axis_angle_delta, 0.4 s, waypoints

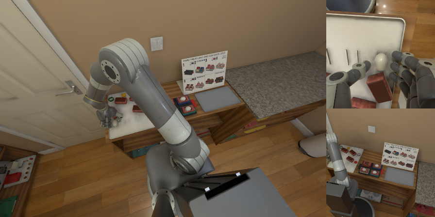R 477 343 50, 0 0 -100, 5 100 0, 47, tips 0 -36 176, 30 34 178, 0 34 178, -30 34 178. Base. Camera 6 133 790, 51 -19 -84, -34 -94 0

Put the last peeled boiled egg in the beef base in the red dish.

position: -0.1 -0.1 -0.7; rotation: 0.61 -0.78 0.15 0.1; gripper: 4.7; thumb: 0.0 -0.1 0.0; index: 0.0 0.0 0.0; middle: 0.0 0.0 0.0; ring: 0.0 0.0 0.0
base: 0.0 0.0 0.0
